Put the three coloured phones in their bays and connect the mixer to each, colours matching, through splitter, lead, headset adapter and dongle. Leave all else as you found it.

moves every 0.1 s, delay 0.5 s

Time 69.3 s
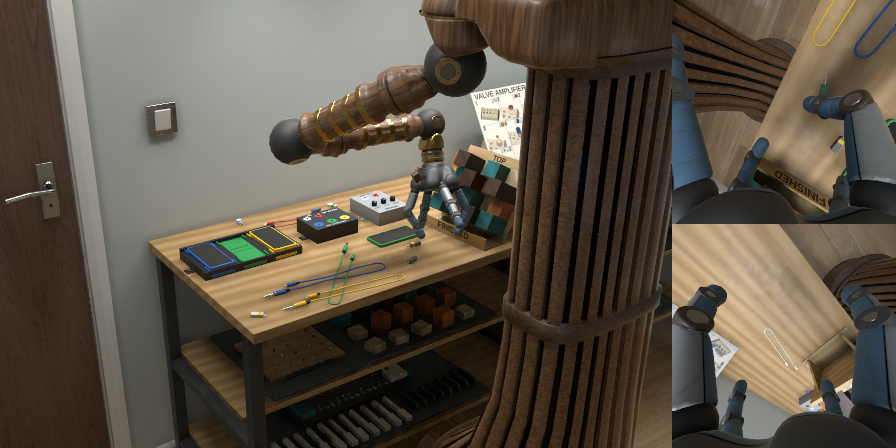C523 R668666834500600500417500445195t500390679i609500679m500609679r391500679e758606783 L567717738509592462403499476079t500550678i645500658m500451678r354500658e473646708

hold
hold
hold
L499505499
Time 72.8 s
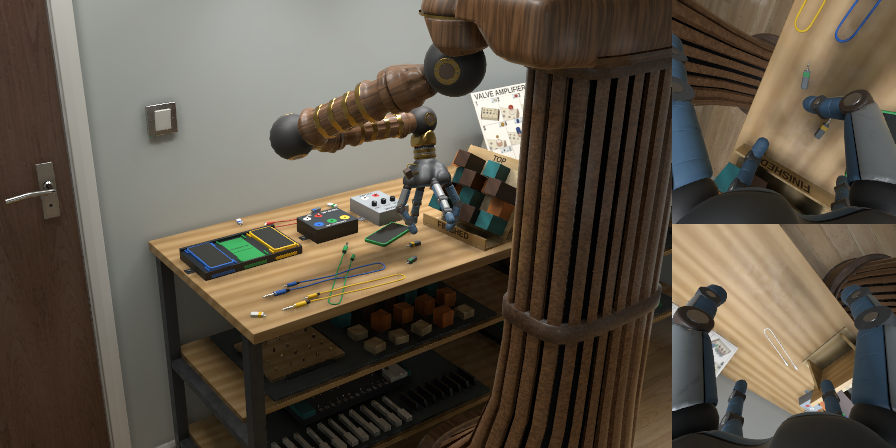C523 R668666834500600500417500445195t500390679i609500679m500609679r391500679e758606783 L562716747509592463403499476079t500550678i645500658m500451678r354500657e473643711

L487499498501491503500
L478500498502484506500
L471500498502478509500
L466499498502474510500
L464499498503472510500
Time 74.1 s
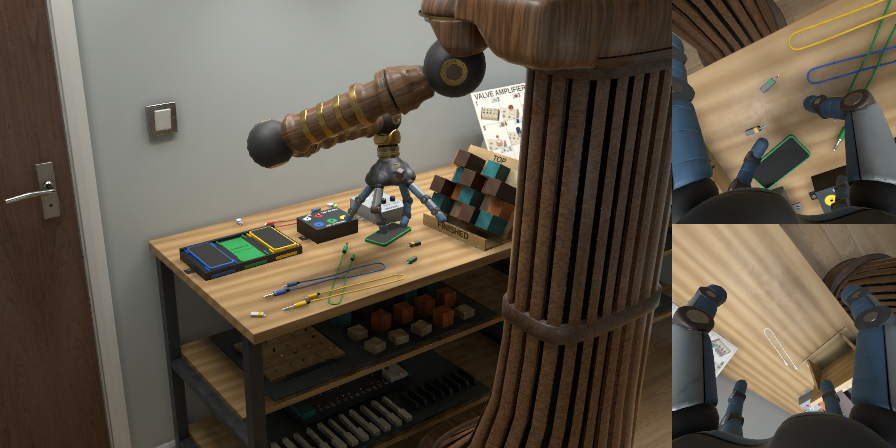C523 R668666834500600500417500445195t500390679i609500679m500609679r391500679e758606783 L535716747508596475448482417081t500551678i645500658m500450678r354500657e462640688

L490500512504470506500e506511495
L504499518504470505500
L516499523504471504500
L521500526505470504500
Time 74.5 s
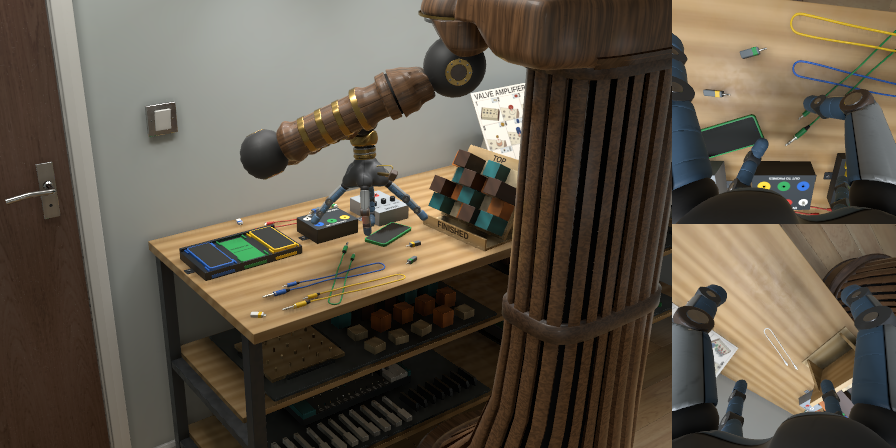C523 R668666834500600500417500445195t500390679i609500679m500609679r391500679e758606783 L519716747506598483493484402081t500551678i645500658m500450678r354500657e460641672

L524500527505471504500
L525499528504474503500e512511531
L525500529504480502500e505497537
L524502529503486502500e508500536
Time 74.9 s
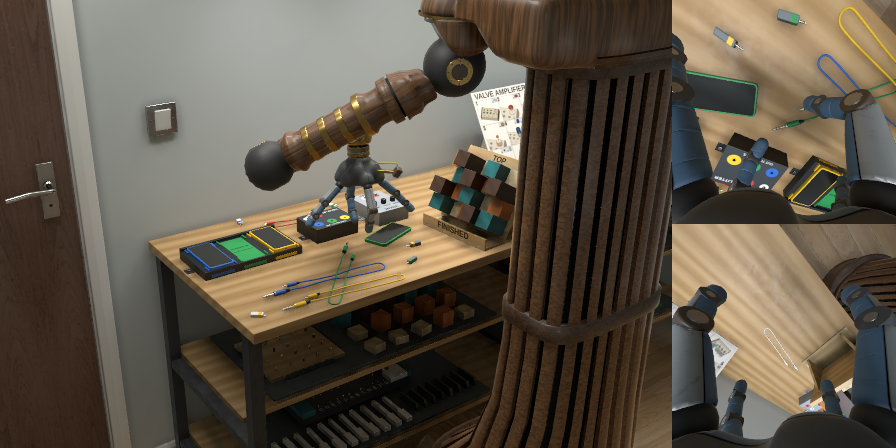C523 R668666834500600500417500445195t500390679i609500679m500609679r391500679e758606783 L516716754504599491539490409081t500551678i645500658m500450678r354500657e463647668

L520505524502493501500e511505529
L515507517502498500500
L508507508
L502506502
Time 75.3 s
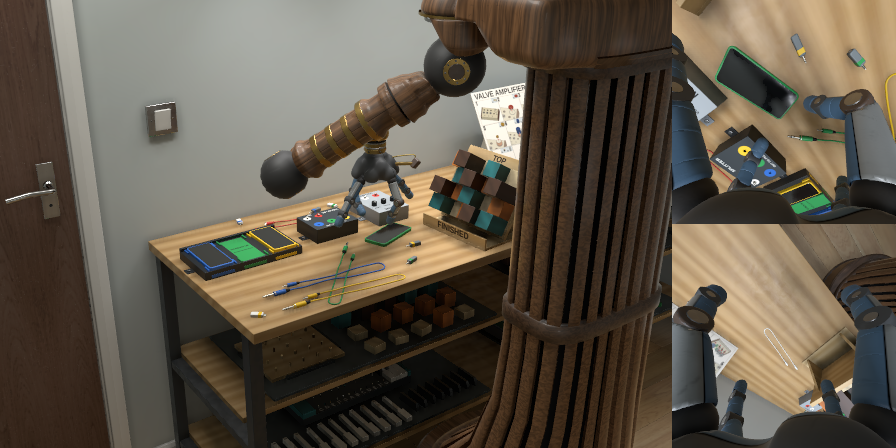C523 R668666834500600500417500445195t500390679i609500679m500609679r391500679e758606783 L527715767502600497574497433081t500551678i645500658m500450678r354500657e470656679

hold
L500500499500500500500
hold
hold
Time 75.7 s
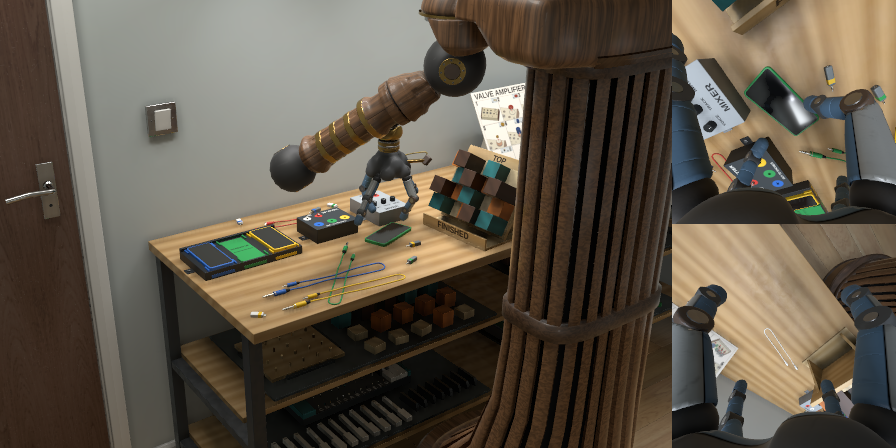C523 R668666834500600500417500445195t500390679i609500679m500609679r391500679e758606783 L535718777500600499581499441081t500551678i645500658m500450678r354500657e474657692

hold
hold
hold
hold
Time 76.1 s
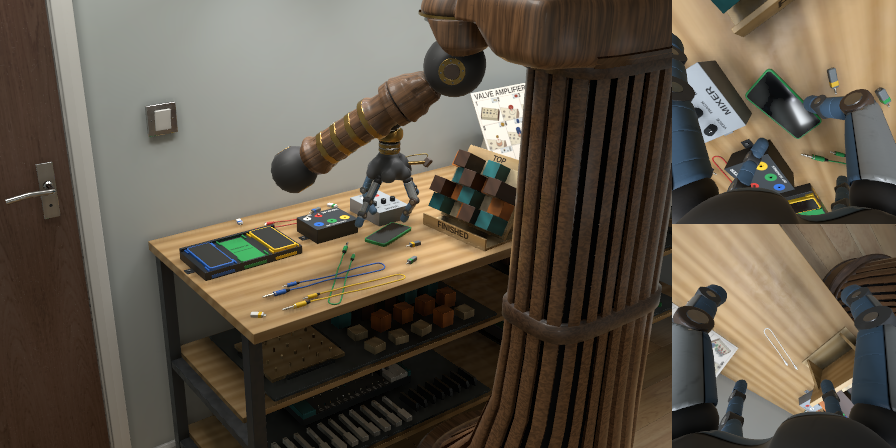C523 R668666834500600500417500445195t500390679i609500679m500609679r391500679e758606783 L536719778500600500580500441081t500551678i645500658m500450678r354500657e475657693

L500505497
L500511496
L499514496
L499515497501500500500
L500515498
L500514498e501502499
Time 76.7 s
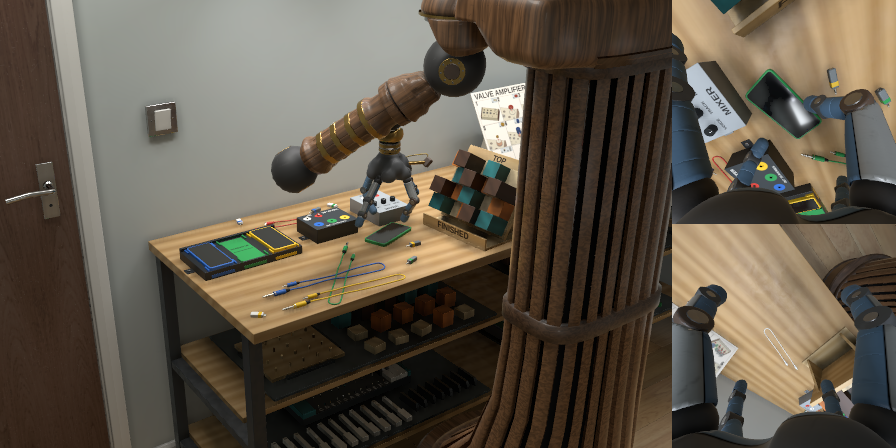C523 R668666834500600500417500445195t500390679i609500679m500609679r391500679e758606783 L536720778500600500580500441081t500551678i645500658m500450678r354500657e475657693

L500514499
L499512499
L499508499
L500504499
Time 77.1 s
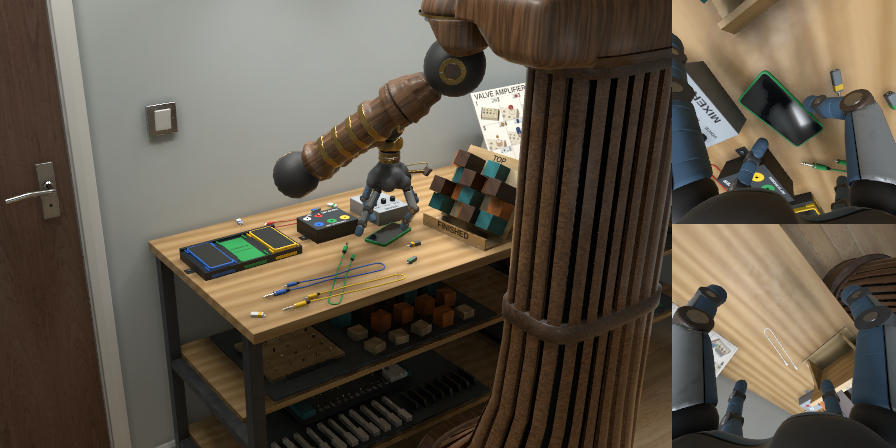C523 R668666834500600500417500445195t500390679i609500679m500609679r391500679e758606783 L535726777500600500580500441081t500551678i645500658m500450678r354500657e476660691

hold
Lm500499501
Lt500497499i499500501m500505499r501500502
Lt500492498i494500505m500513497r504500504
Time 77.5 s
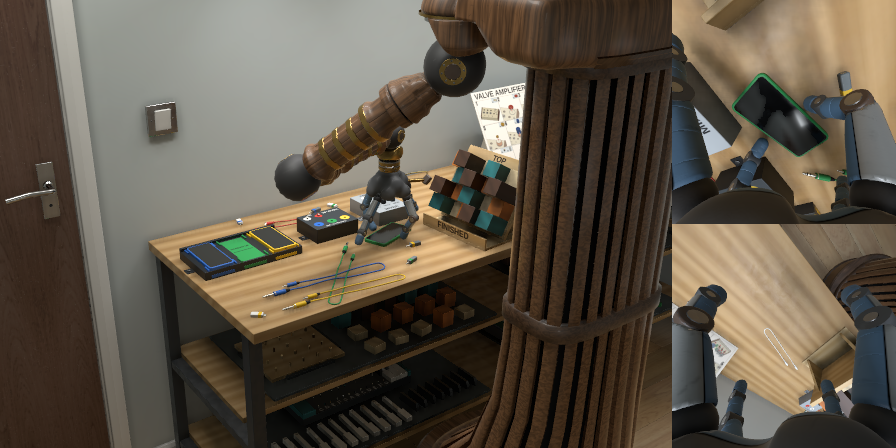C523 R668666834500600500417500445195t500390679i609500679m500609679r391500679e758606783 L535732777500600500580500441081t500551678i645500658m500450678r354500657e477661690

Lt500486496i492500506m500520494r508500506
L500501498t500486496i492500506m500519493r508500506
Lt500487496i492500506m500517494r508500506
Li492500505r508500506
Li492500505r508500505
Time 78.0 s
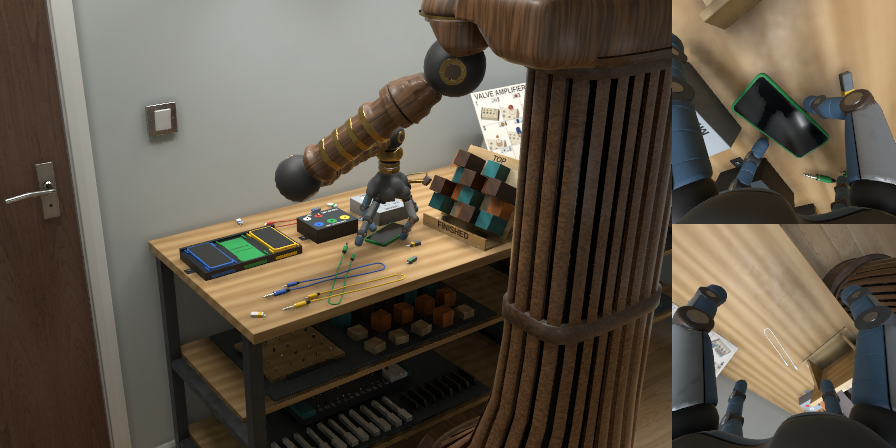C523 R668666834500600500417500445195t500390679i609500679m500609679r391500679e758606783 L535733777500600500580500441078t500549678i645500658m500452678r354500657e477662690

Li492500505m500517494r508500505
L500501499i492500505r508500505
Li493500504r508500505
Li492500504r508500505
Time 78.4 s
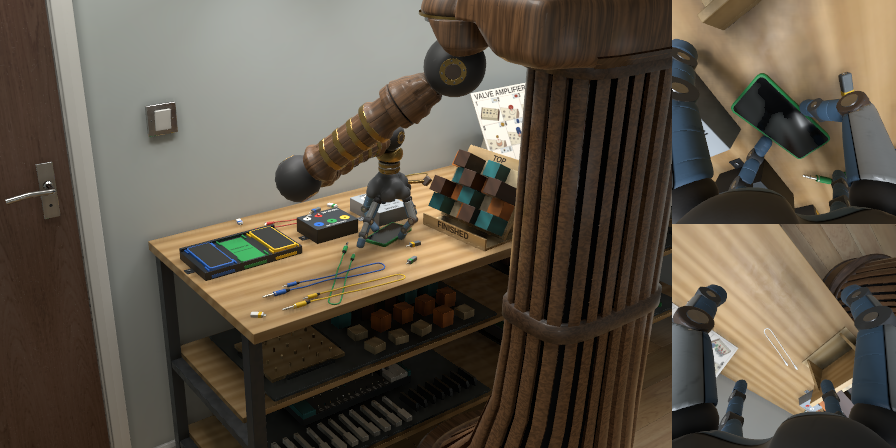C523 R668666834500600500417500445195t500390679i609500679m500609679r391500679e758606783 L535733777500600500580500441065t500543677i635500666m500459676r364500665e477662690

Li493500504r509500504
hold
Li495500503r505500502
hold
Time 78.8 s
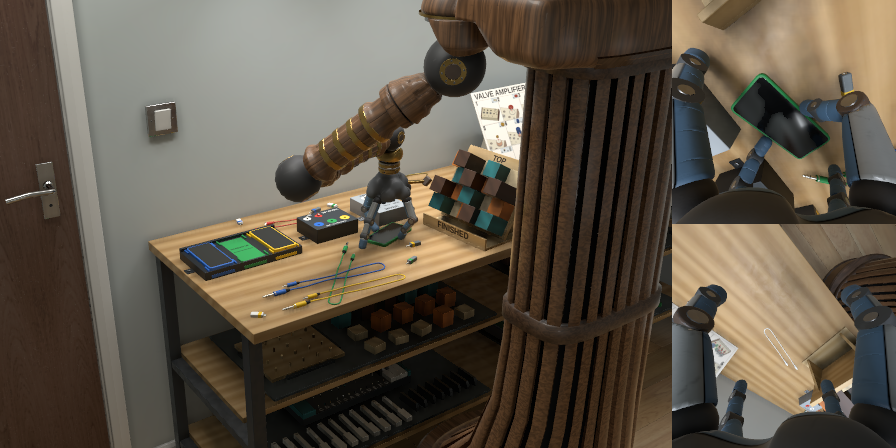C523 R668666834500600500417500445195t500390679i609500679m500609679r391500679e758606783 L535733777500600500580500441065t500543677i625500672m500459676r373500671e477662690

hold
L500499499
L500498499
L500494499
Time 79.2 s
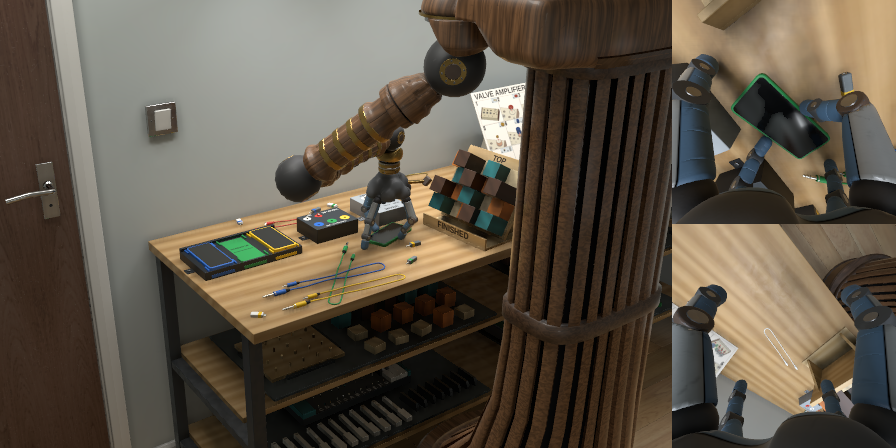C523 R668666834500600500417500445195t500390679i609500679m500609679r391500679e758606783 L535733777500600500580500441065t500543677i618500676m500459676r383500676e477662690

L499489498
L499483498500501500500
L496480497500502500500t500492499m500511497
L487479495500507500500t500495500m500506499
L484482494500509499500t500509506i531500480m500488508r469500481
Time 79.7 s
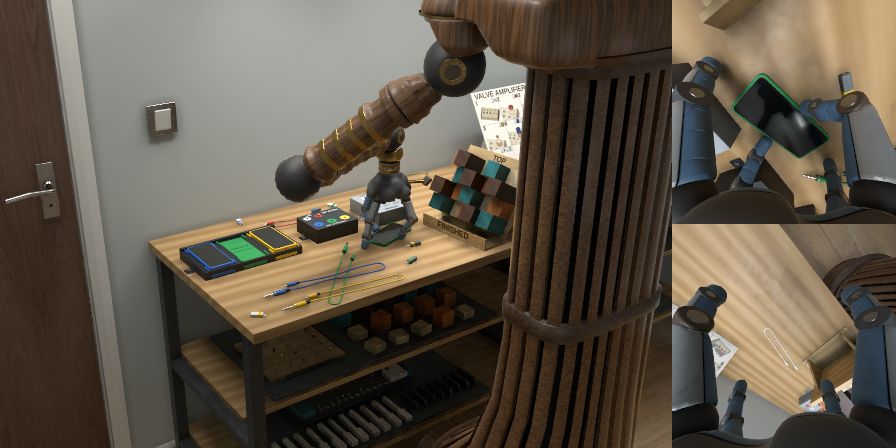C523 R668666834500600500417500445195t500390679i609500679m500609679r391500679e758606783 L535733777500600500580500441064t500543677i615500677m500459677r385500677e477662690

L490491495500505499500t500506505m500488508e491489498
L497498498t500503502i523500484m500495504r477500485e497495502
Lt500501501i508500493m500496502r492500494
Lt500498500i502500498m500502500
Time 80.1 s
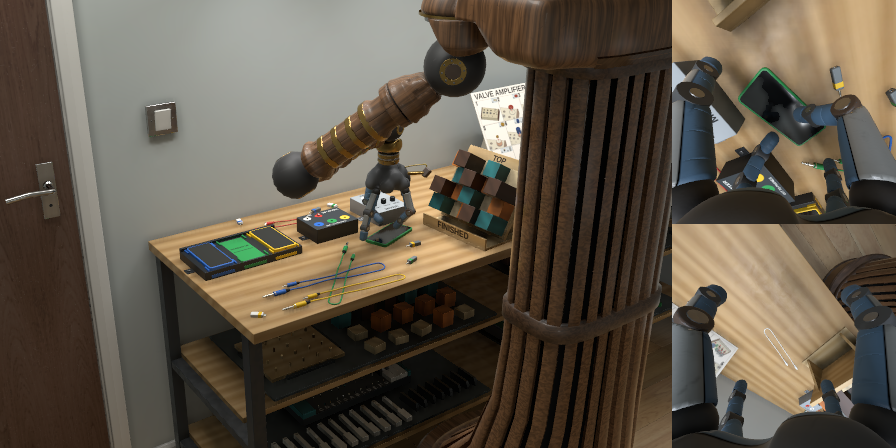C523 R668666834500600500417500445195t500390679i609500679m500609679r391500679e758606783 L534725776500600500579500438034t500530673i615500677m500476671r385500677e476660690

Lt500493498i496500503m500509496r502500502
Lt500499501i501500499m500498501r499500499
Lr498500498
hold
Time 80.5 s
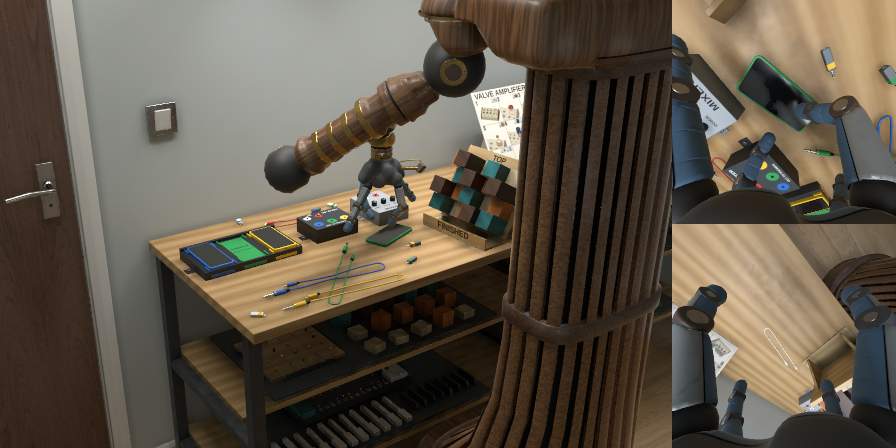C523 R668666834500600500417500445195t500390679i609500679m500609679r391500679e758606783 L530722775501600500574500433047t500535678i644500660m500468678r355500659e472655688

Lr497500497
hold
hold
L502500499500499500500t500503500m500497500
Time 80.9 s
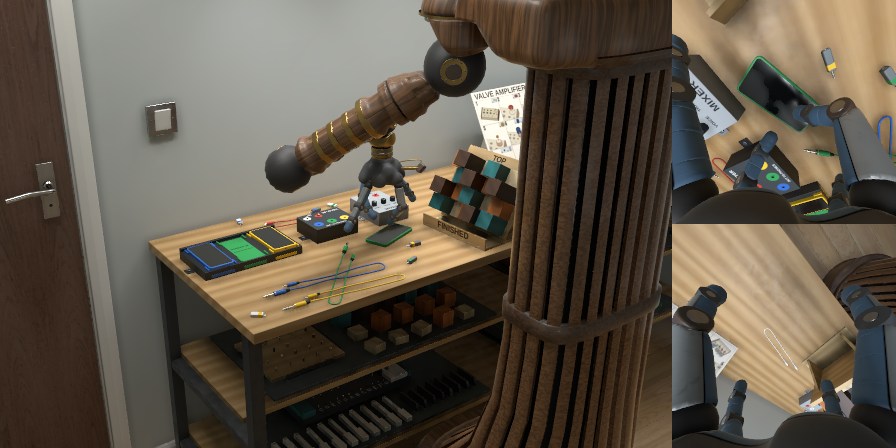C523 R668666834500600500417500445195t500390679i609500679m500609679r391500679e758606783 L530722775501600500574500433042t500532678i644500659m500470677r356500660e472655688

L503500499500498500500t500509500m500491500
L504500500500498500500t500514500m500486500
L505500500500497500500t500512500m500487500
L506501500500497500500
L506501500500497500500
L505500500500497501500
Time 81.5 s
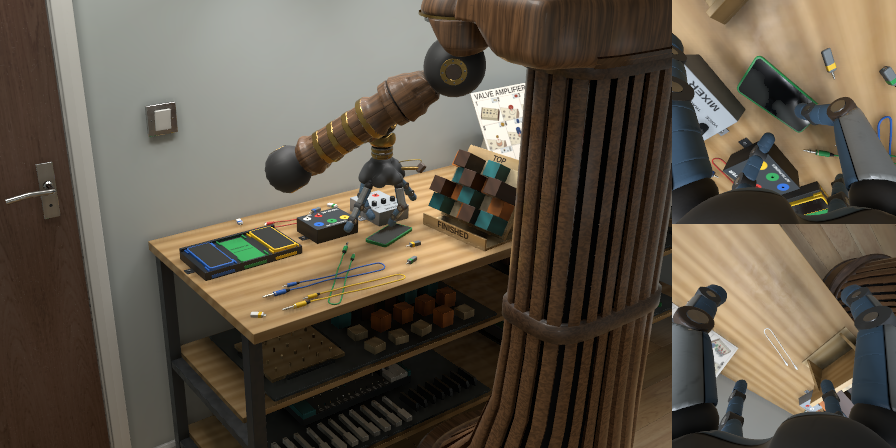C523 R668666834500600500417500445195t500390679i609500679m500609679r391500679e758606783 L531722775501600500575500433051t500535679i646500658m500465679r356500660e472656688

L505500500500497501500
L505500499500497500500
L504501499
L502505499501499500500
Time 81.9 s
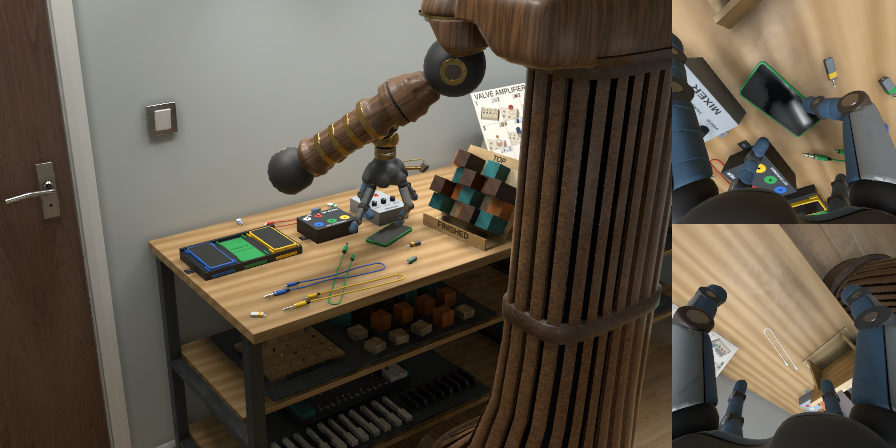C523 R668666834500600500417500445195t500390679i609500679m500609679r391500679e758606783 L533722775501600500577499437078t500549679i646500658m500451679r356500660e473657689

L500509499
L500512499
L499514499
L499514499e502502500
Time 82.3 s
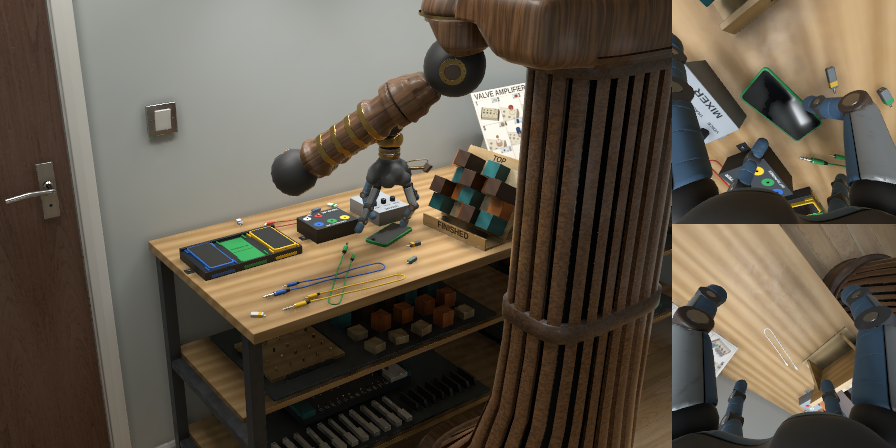C523 R668666834500600500417500445195t500390679i609500679m500609679r391500679e758606783 L535723776500600500580500440080t500550679i646500658m500450679r356500660e475659691

L500513498e501501500
L500509498
L500506499
L500503499
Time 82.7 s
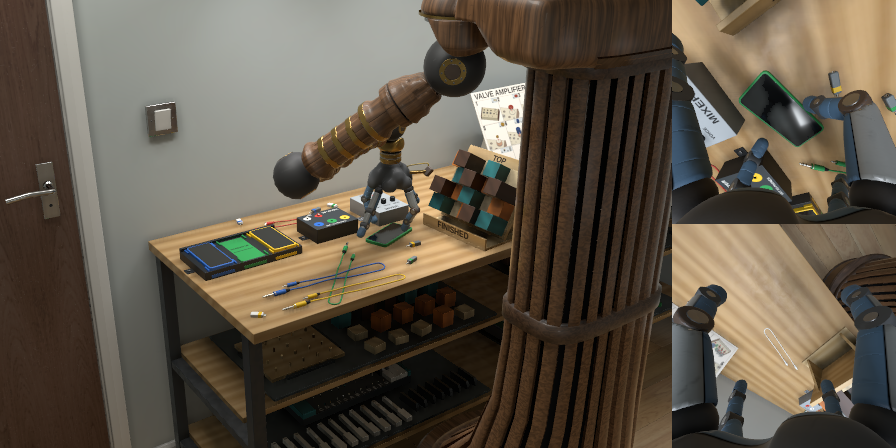C523 R668666834500600500417500445195t500390679i609500679m500609679r391500679e758606783 L536726776500600500581500441080t500550679i646500658m500450679r356500660e476661690

L500503499
Lt500501500
Lm501500500
hold
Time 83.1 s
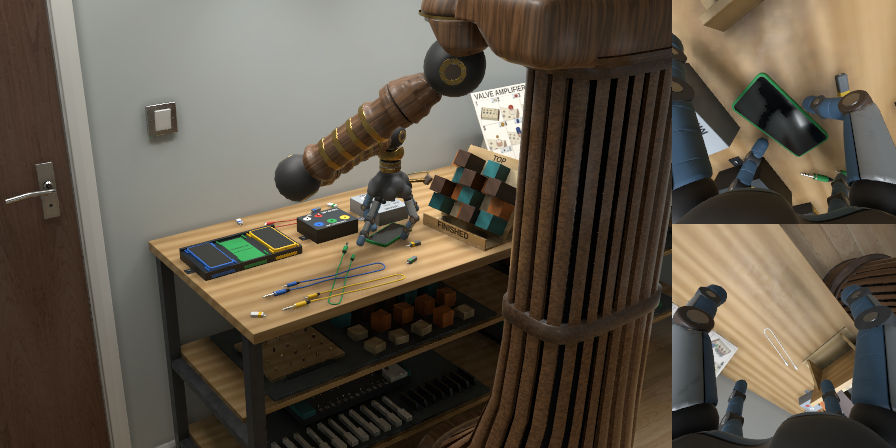C523 R668666834500600500417500445195t500390679i609500679m500609679r391500679e758606783 L536732776500600500581500441080t500550679i646500658m500450679r356500660e477662690

hold
Lt500498500m501502501r498500498
Lt500492500m500507500
L501502499t500488500m500511500
L501501498t500488500m500512500
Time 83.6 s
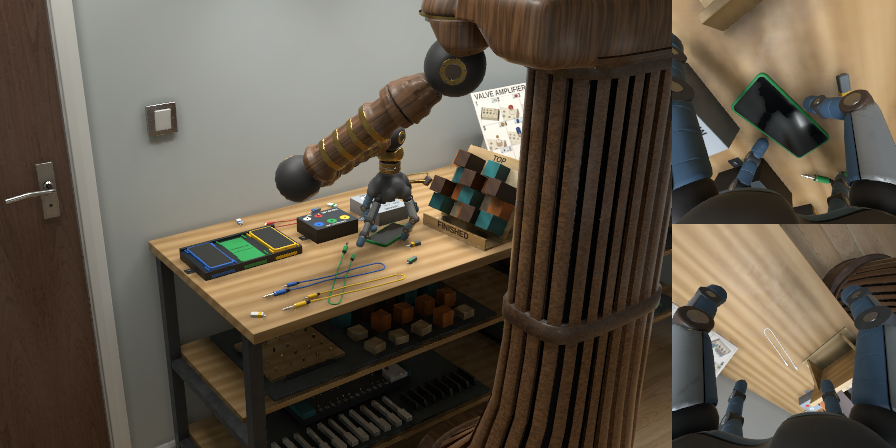C523 R668666834500600500417500445195t500390679i609500679m500609679r391500679e758606783 L536733776500600500581500441081t500550679i646500658m500450678r356500660e477662689

Lt500496500m500504500
Lt500496497i498500502m500507497r498500498
Lt500490495i493500506m500515493r502500502
Lt500486494m500521491r506500505
Li492500506m500520492r508500506
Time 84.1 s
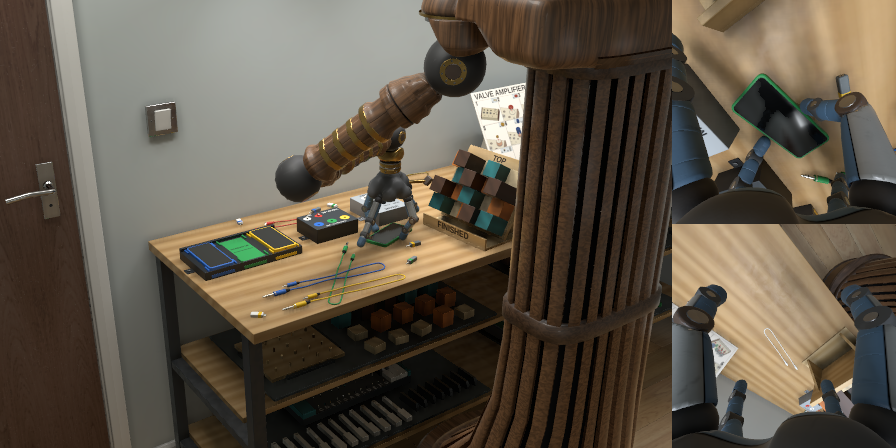C523 R668666834500600500417500445195t500390679i609500679m500609679r391500679e758606783 L536732776500600500581500441068t500543679i646500658m500456679r357500661e477662690

Lt500485494i492500506m500520492r508500506
Li492500506r507500505
L500501499i492500505r507500505
Li492500505r506500504
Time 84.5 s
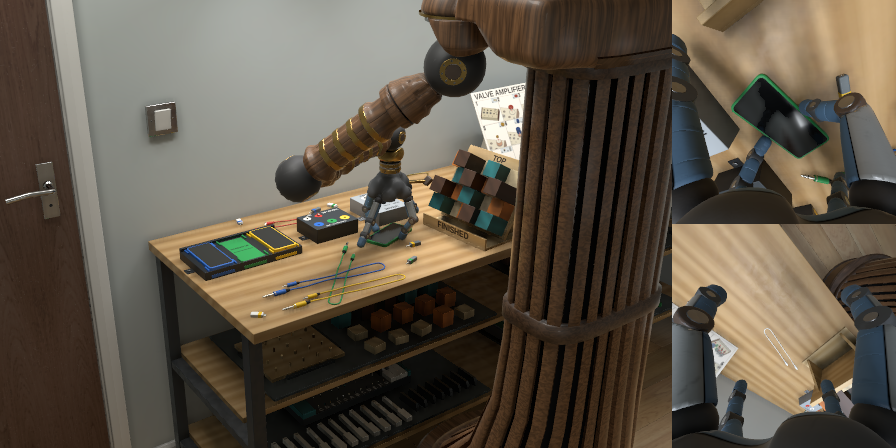C523 R668666834500600500417500445195t500390679i609500679m500609679r391500679e758606783 L536733776500600500581500441065t500543678i642500661m500458678r359500662e477662689

Li492500505m500521492r503500502
Li492500505
Li491500505r501500500
hold
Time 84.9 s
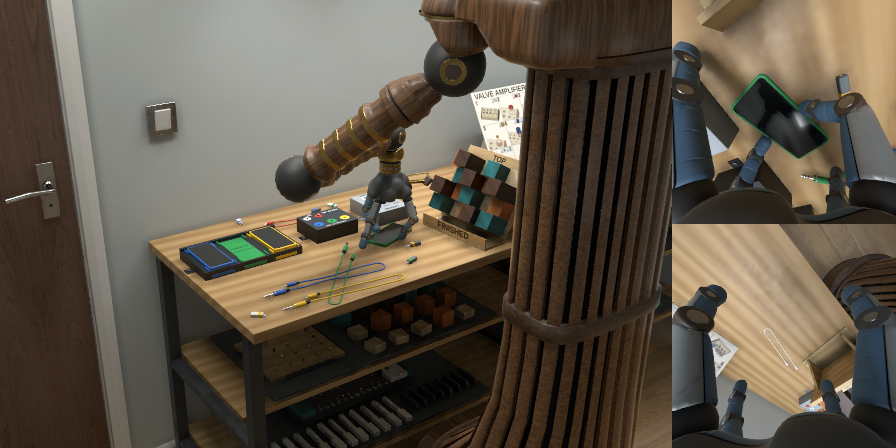C523 R668666834500600500417500445195t500390679i609500679m500609679r391500679e758606783 L536733776500600500581500441064t500542678i633500668m500458678r368500669e477662689

hold
Li497500501r504500502
L500499499r506500503
L500497499
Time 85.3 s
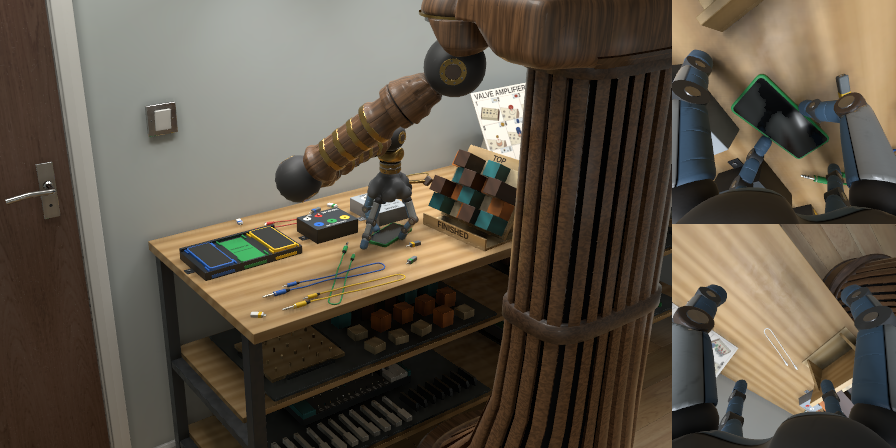C523 R668666834500600500417500445195t500390679i609500679m500609679r391500679e758606783 L536733776500600500581500441064t500542678i623500674m500458678r372500672e477662689

L500494499i499500500r505500502
L500489499
L499485498r504500502
L496482497500502500500
L491480496500505500500
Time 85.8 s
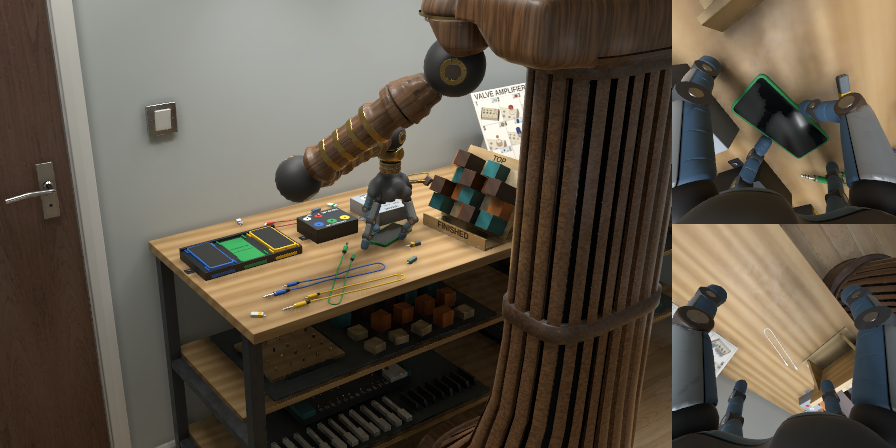C523 R668666834500600500417500445195t500390679i609500679m500609679r391500679e758606783 L536733776500600500581500441064t500542678i616500677m500458678r378500674e477662689

L481480493500511500500e484481494
L470481489500517500500e478474487
L460485485500522500500e475471479
L454490483500525500500e476469474
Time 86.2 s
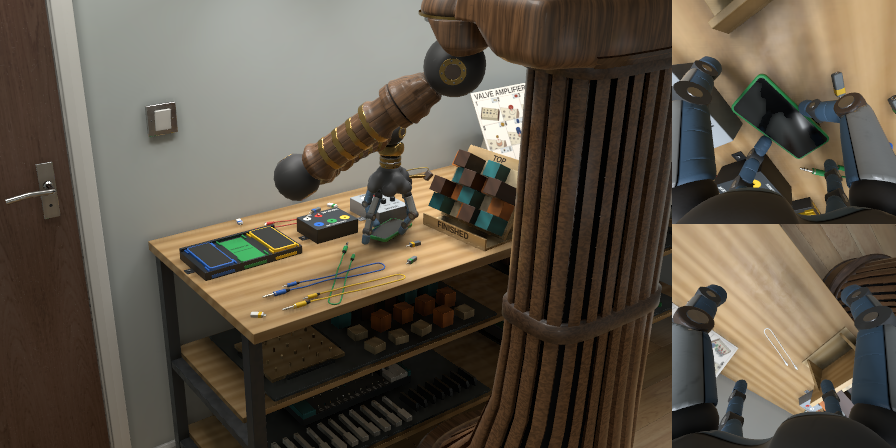C523 R668666834500600500417500445195t500390679i609500679m500609679r391500679e758606783 L536728776500600500581500441064t500542678i615500677m500458678r382500676e477661690

L452493483500526500500e478469472
L452496483499526500500e481470473
L452499482499526500500e484472473
L450499482500526500500e487473474
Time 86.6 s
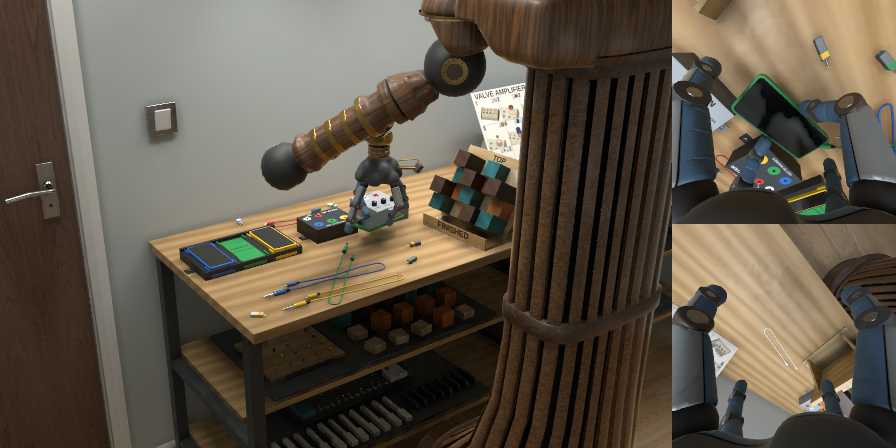C523 R668666834500600500417500445195t500390679i609500679m500609679r391500679e758606783 L526719773500600501567501425064t500542678i616500677m500458678r384500677e470653686

L450499482500526500500e489474475
L451499482500526500500e490473476
L451498482500526501500
L451498482500527501500
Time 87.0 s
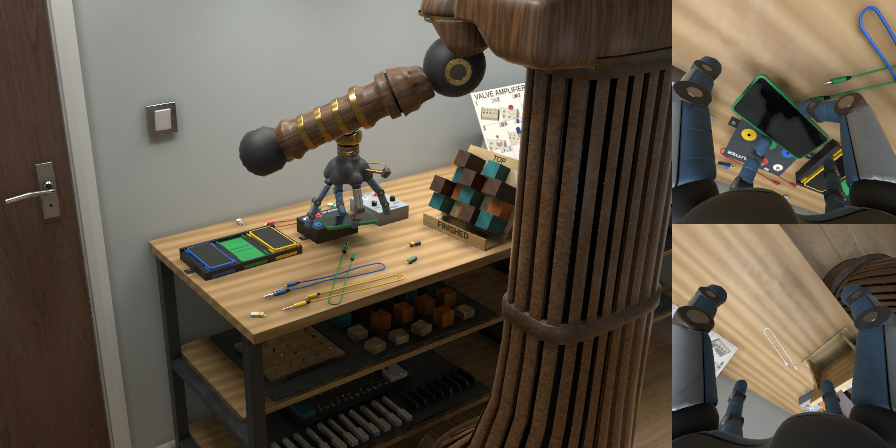C523 R668666834500600500417500445195t500390679i609500679m500609679r391500679e758606783 L504717765500600500531500405064t500542678i616500677m500458678r384500677e460640673

L452498483500527500500
L452498483500526500500
L451499482500526501500e497482487
L452499482500526501500e497482490
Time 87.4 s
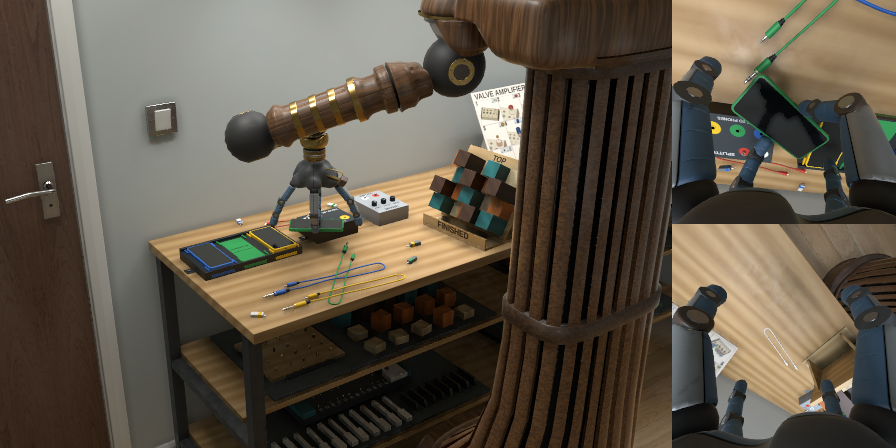C523 R668666834500600500417500445195t500390679i609500679m500609679r391500679e759606783 L482718758501600500491500400064t500542678i616500677m500458678r384500677e454628661

L453499483500525501500e498485491
L457500485500524501500e499490494
L466502487500519501500e500496496
L477506491500513501500e500500499
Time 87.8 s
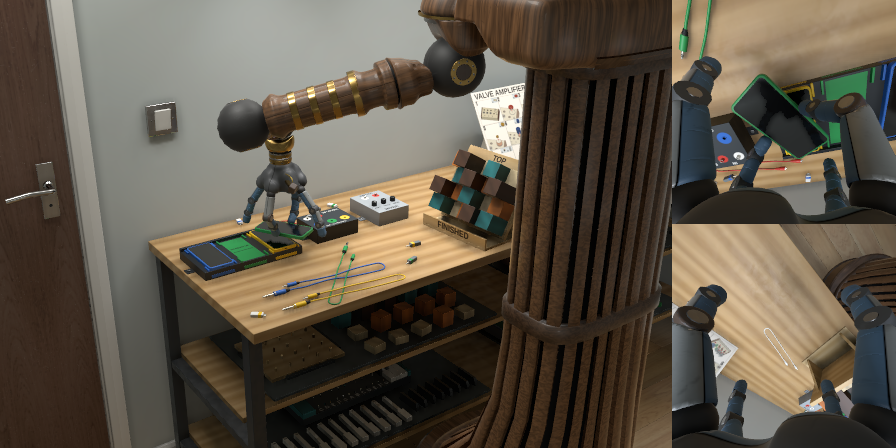C523 R668666834500600500417500445195t500390679i609500679m500609679r391500679e758606783 L460717751501600500452501412064t500542678i616500677m500458678r384500677e452619652

L488507495500507501500e500502502
L496505498
hold
hold
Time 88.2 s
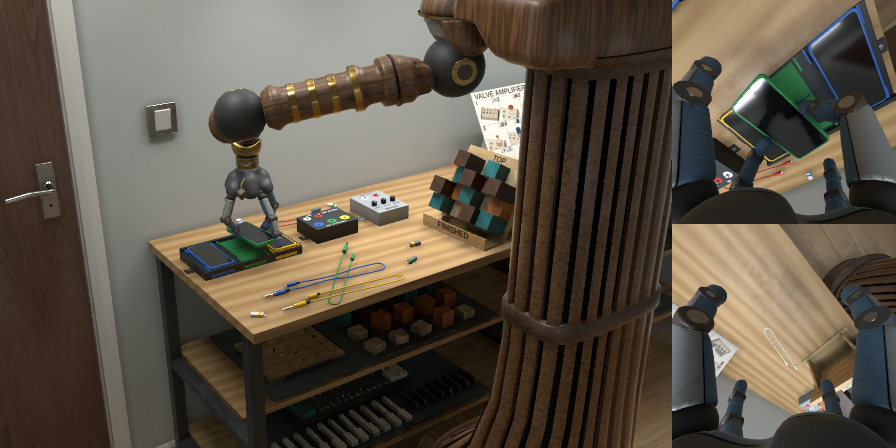C523 R668666834500600500417500445195t500390679i609500679m500609679r391500679e758606783 L440718744500600500423500436064t500542678i616500677m500458678r384500677e451612647

hold
hold
hold
hold
